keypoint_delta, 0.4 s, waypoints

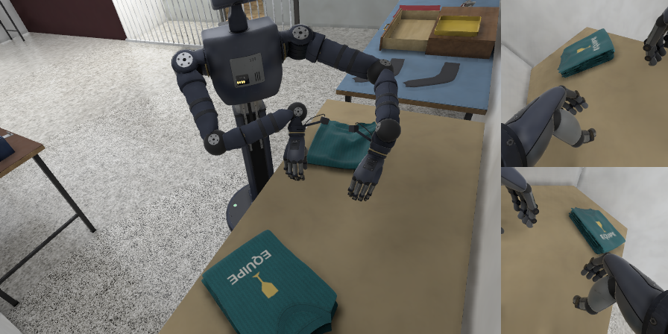R 79 815 864, 13 99 -4, -36 1 -93, 44, tips 15 17 124, 21 76 125, 4 76 125, -13 77 122, -28 78 110. L 247 816 752, -11 99 9, 60 0 80, 44, tips 15 -17 124, 21 -76 125, 4 -76 125, -13 -77 122, -27 -79 109. Base. Camera 942, -10 66 75, 99 15 0

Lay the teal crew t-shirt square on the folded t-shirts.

R501499505499500495502500503t500500500m500500500l500500500 L502498505497501496503500503t500500500l500500500 B425495586
